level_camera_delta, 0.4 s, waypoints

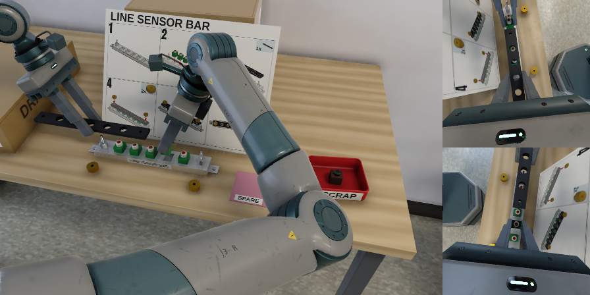R -121 539 585, -41 91 9, 22 0 98, 25. L -297 521 624, 41 91 -9, -22 0 -98, 31. Camera 604, 0 69 73, 100 -1 0

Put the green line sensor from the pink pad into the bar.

R500515500500500500475 L500500500500500500469
